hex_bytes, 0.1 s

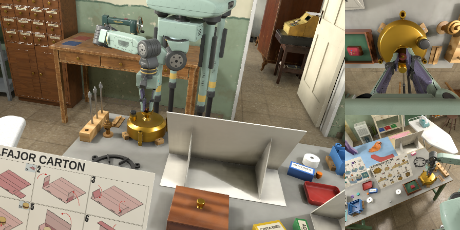R -65 552 1092, 0 100 0, -98 0 19, 18. Base. Camera 1485, 3 47 88, 100 -7 0

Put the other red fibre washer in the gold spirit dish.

800800800800800800C26800800800
